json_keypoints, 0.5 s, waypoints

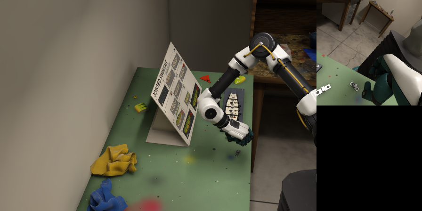R 263 -361 75, -14 -6 -99, -95 30 12, 12, tips 17 28 107, 18 66 108, 7 44 74, -10 40 66, -22 39 60. Base. Camera 602 791 1226, -1 -78 -63, -100 6 -5
{"arm": {"points": [279.7, -354.4, 193.9, 278.1, -366.0, 73.4, 248.0, -356.6, 77.1], "thumb": [17.3, 28.2, 106.8], "index": [17.8, 66.3, 108.1], "middle": [6.7, 43.7, 74.0], "ring": [-9.7, 39.9, 65.9], "little": [-21.7, 38.9, 59.7]}, "base": [0.0, 0.0, 0.000]}

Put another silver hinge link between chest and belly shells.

{"arm": {"points": [292.0, -345.8, 159.5, 285.9, -370.4, 41.1, 259.6, -352.3, 43.0], "thumb": [17.3, 28.0, 106.8], "index": [17.8, 66.3, 108.0], "middle": [6.7, 43.7, 74.1], "ring": [-9.7, 40.3, 65.2], "little": [-21.5, 38.8, 59.7]}, "base": [0.0, -0.2, 0.000]}
